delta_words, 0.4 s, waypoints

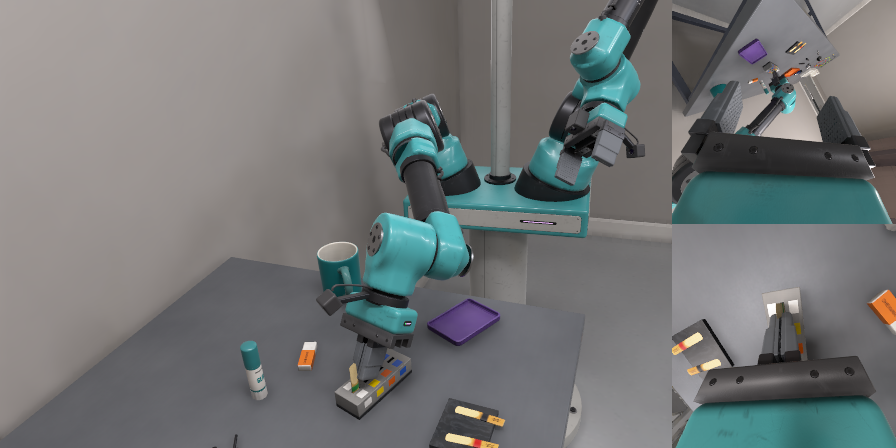R -21 539 629, -35 86 -38, -72 0 69, 1. L 394 374 911, -48 60 -65, 28 -59 -75, 94. Camera 587, -5 43 90, 99 12 0

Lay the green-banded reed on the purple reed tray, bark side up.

R up 17 tipaway 0 open 1 L left 27 up 6 near 19 tipaway 1 cw 4 tipleft 1 close 5
